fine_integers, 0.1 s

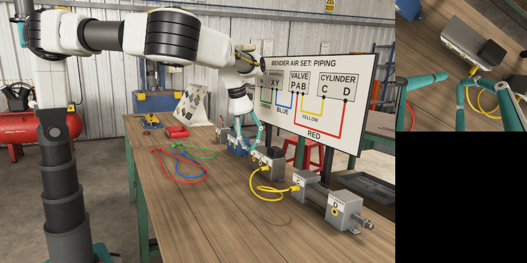R 587 -405 117, 28 -6 -96, -17 -99 2, 18, tips 0 -36 200, 5 1 198, -4 0 198. Camera -57 -1014 419, 54 80 -27, 83 -56 0
58683,-40525,11748,30567,-2540,4479,1751,0,-3590,19967,546,131,19821,-394,18,19759

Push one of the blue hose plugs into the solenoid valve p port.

57033,-33274,12168,31117,2037,3884,251,0,-3580,19971,10,32,19616,-34,8,19651
